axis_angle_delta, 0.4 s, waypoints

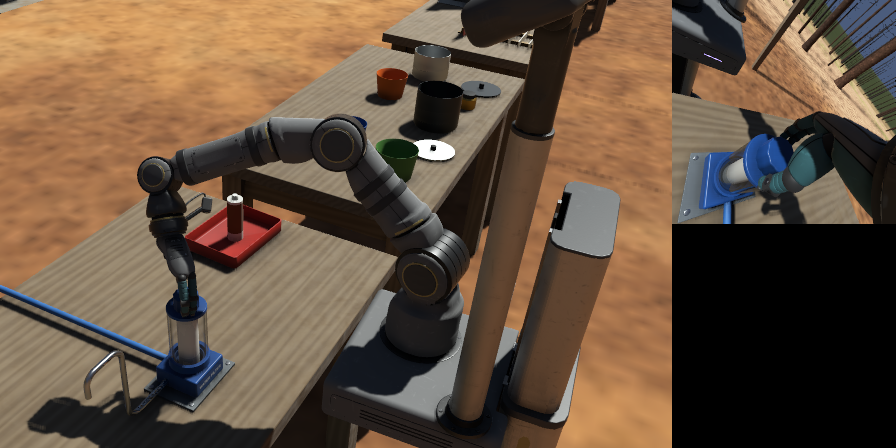R 449 169 194, 0 0 -100, -69 72 0, 55, tips 13 5 104, 17 73 106, 4 73 105. Base. Camera -116 993 1003, 28 -79 -55, -92 -38 7

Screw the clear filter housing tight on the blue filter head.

position: 0.1 0.0 -0.1; rotation: -0.01 0.01 1.00 30.1; gripper: 3.3; thumb: 0.0 0.9 0.0; index: 0.0 -0.8 0.0; middle: 0.0 -0.9 0.0
base: 0.0 0.0 0.0
